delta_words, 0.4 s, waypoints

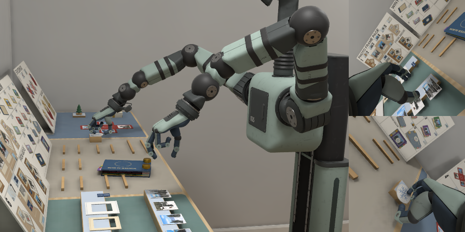R -279 447 1828, -5 100 -1, -97 -5 -22, 18, tips 14 18 91, 14 61 91, 5 36 62, -9 34 56. L -15 333 1180, -1 100 1, 98 1 21, 38, tips 13 -14 104, 19 -64 105, 5 -64 105, -8 -34 56. Base. Camera 469, 1 19 98, 100 -3 0

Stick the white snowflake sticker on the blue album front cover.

R right 7 down 3 away 2 tipright 1 open 9t499496500i498509502m500500500r500500500 L down 1 tipaway 0 open 1t500500500i500500500m500500500r500500499 B500501500
